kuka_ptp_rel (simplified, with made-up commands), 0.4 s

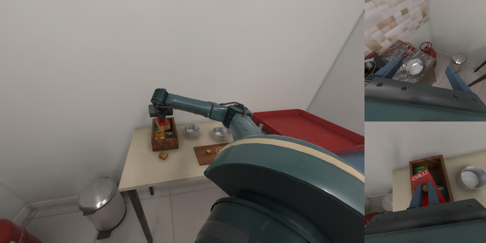R joints 68 65 -61 98 -135 84 67, 561 -455 162, 50 -40 -77, -62 -78 0, 14. L joints 67 130 -22 141 -77 57 15, 316 372 404, 86 11 -50, -11 -92 -38, 110. Torso joints 324. Base. Head -50 31. Camera 87 -69 495, 55 -66 -51, -77 -64 0

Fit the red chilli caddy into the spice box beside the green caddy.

R: PTP_REL {A1 2.49, A2 -6.27, A3 0.07, A4 -17.80, A5 -4.53, A6 1.04, A7 1.25}
R: GRIP(0.0)
L: PTP_REL {A1 0.09, A2 0.03, A3 -0.04, A4 0.01, A5 0.05, A6 0.01, A7 -0.05}
